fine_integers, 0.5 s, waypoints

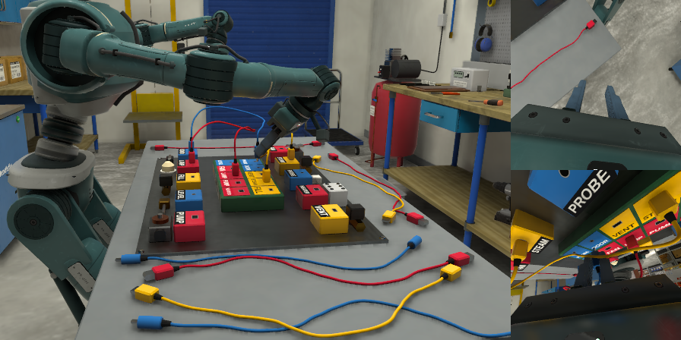R 441 -157 84, -58 30 -76, -50 -86 4, 13. L 329 400 201, -34 -26 -90, -62 78 1, 36. Base. Camera 274 -1201 336, 14 95 -27, 99 -14 0
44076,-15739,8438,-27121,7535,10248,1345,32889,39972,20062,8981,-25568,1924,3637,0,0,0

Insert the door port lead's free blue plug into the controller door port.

44317,-15782,6417,-27122,7536,10249,0,32866,39957,20080,8981,-25570,1926,3637,-11,-2,-1
